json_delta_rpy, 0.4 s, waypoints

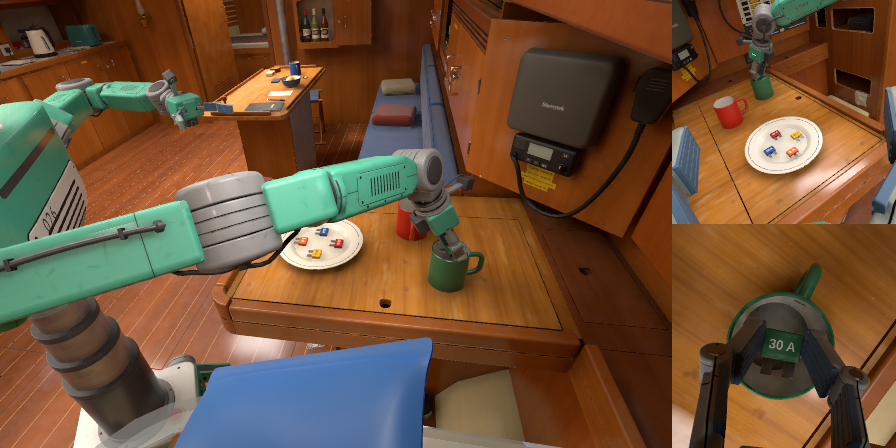R 797 -236 97, 44 -6 -90, -12 -99 1, 29. L 401 237 304, 45 -89 -7, -89 -46 2, 116. Camera 389 -687 577, 27 77 -58, 93 -37 -6

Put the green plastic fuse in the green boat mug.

{"right": {"position": {"x": -0.1, "y": 0.2, "z": -10.1}, "rotation": {"roll": -0.1, "pitch": 0.1, "yaw": 0.0}, "grip": 0.38}, "left": {"position": {"x": 0.1, "y": -0.2, "z": 0.1}, "rotation": {"roll": 0.1, "pitch": 0.0, "yaw": 0.0}}}
